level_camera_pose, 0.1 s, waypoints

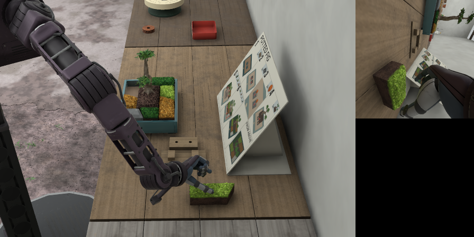R 67 889 917, 82 57 1, -1 0 100, 44, tips 13 0 105, 12 77 105, 5 37 62, -9 34 55, -18 33 50. Base. Camera 957, -1 59 80, 100 2 0
R517722479582557501499500600044t500500500i500500500m500500500r500500500l500500500 B500500500

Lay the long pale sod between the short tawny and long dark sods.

R517723478583556501499500600043m500500499l501500499
